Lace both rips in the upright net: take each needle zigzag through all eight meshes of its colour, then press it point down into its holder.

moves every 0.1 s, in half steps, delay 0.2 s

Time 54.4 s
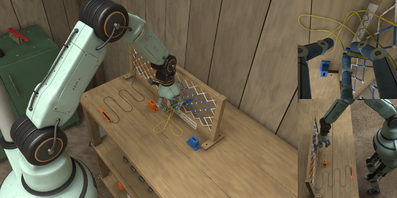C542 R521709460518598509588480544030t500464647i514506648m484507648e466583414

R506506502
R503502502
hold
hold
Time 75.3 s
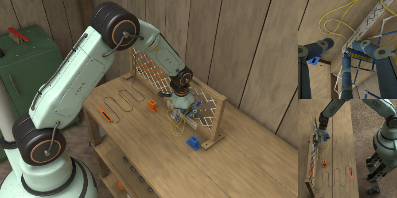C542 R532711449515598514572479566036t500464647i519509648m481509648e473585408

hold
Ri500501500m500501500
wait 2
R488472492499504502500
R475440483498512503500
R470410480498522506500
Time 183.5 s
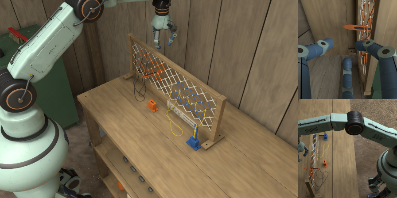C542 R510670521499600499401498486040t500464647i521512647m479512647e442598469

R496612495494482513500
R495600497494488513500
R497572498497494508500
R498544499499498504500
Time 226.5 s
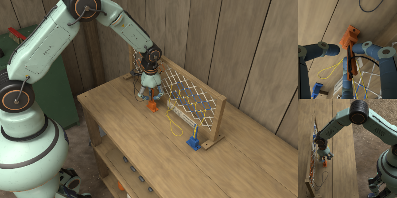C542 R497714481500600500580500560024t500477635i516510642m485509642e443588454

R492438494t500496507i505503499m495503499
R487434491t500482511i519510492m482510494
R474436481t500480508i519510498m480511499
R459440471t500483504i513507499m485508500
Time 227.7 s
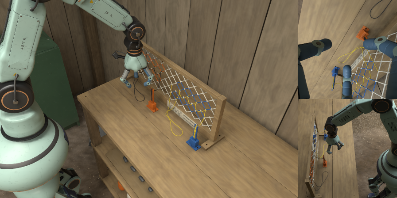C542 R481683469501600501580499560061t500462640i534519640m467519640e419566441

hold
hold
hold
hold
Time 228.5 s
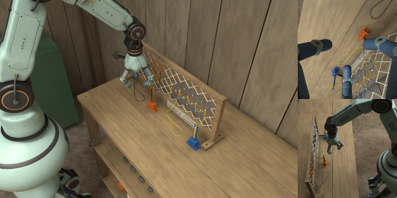C542 R482683469500600500580500560060t500462640i534519640m467519639e419566441

hold
hold
hold
hold
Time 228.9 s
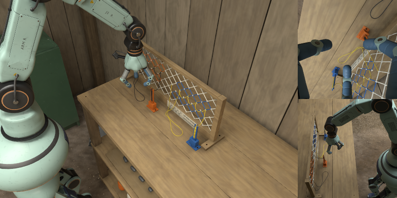C542 R482683469500600500580500560060t500462640i534519640m467519639e419566441

done
